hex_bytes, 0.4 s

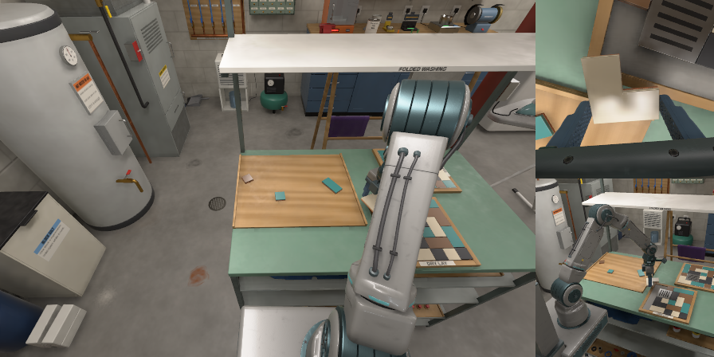R 378 651 505, 0 100 0, 40 0 -91, 78. Base. Camera 717, 0 72 69, 100 0 0

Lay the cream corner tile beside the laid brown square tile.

99F86D84080F7F9B6D617800800800
